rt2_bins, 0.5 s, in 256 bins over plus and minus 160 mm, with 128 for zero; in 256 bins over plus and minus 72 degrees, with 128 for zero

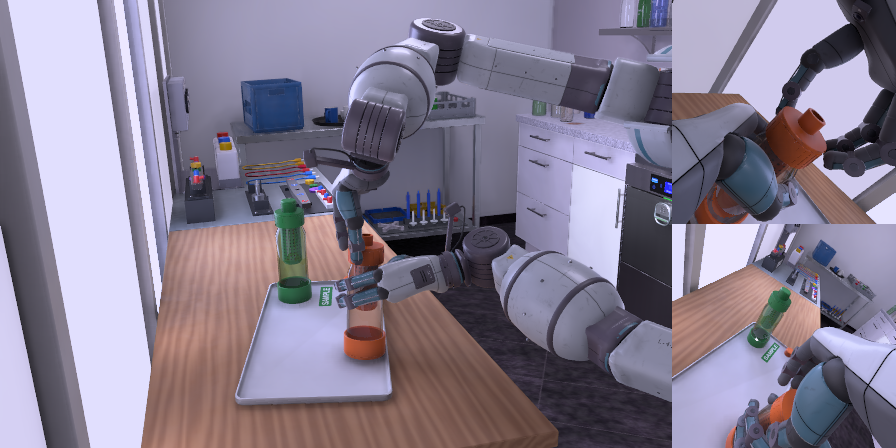R 705 -346 205, 1 -1 -100, -32 -95 1, 56, tips 19 16 153, 30 89 154, 6 96 154. L 704 -358 125, 47 -81 -34, -87 -49 -3, 23, tips 25 -37 150, 30 -80 152, 6 -81 153. Camera 1197 619 576, -41 -86 -29, -89 45 -5

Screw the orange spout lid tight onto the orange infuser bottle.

0 123 131 154 129 129 155 93 131 125 128 128 138 128 128 134 128 128 128 128 128 128 128 238 129 128 127 128 128 128 128 127 128
